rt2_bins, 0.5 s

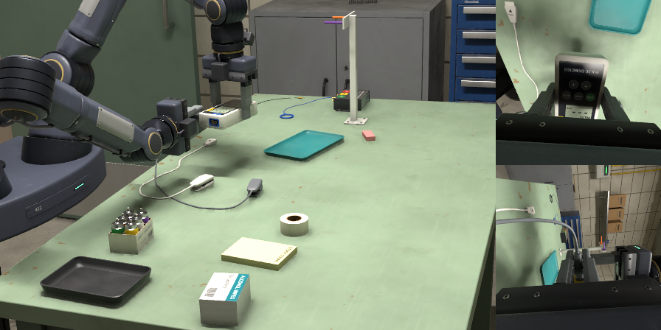R 414 191 946, 2 100 1, 0 -1 100, 11. L 481 224 948, -1 -1 -100, 99 -14 0, 65. Camera 1267 -1308 1417, -42 85 -33, 90 43 -5

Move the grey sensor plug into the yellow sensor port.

0 129 130 127 128 128 119 255 127 128 128 128 128 137 128
